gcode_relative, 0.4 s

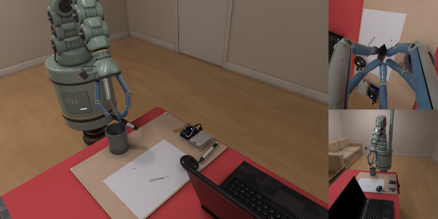R 430 280 951, 43 25 -87, -90 3 -44, 18, tips 0 -23 191, 16 -5 190, 7 9 188, -7 9 187, -11 -3 188. Camera 1111 468 1452, -82 -5 -57, -2 100 -4

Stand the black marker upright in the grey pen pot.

G91 G1 X-13.1 Y-16.8 Z4.1 A-13.0 B-0.4 C9.4 S3.1
